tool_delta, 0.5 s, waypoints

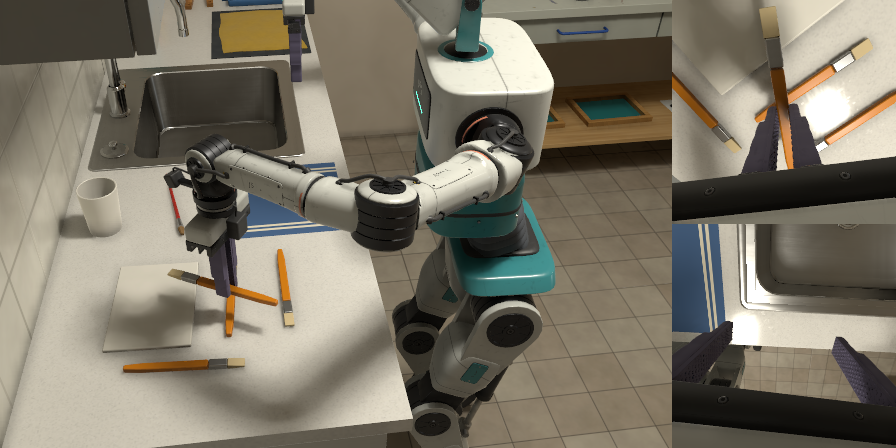R -95 730 1571, 0 100 0, -4 0 100, 128. L -194 851 939, 0 100 -1, 38 1 93, 14. Base. Camera 923, 0 61 79, 100 0 0

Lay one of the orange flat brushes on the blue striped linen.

R500500500500500500500 L539687498499500565486 B500500500
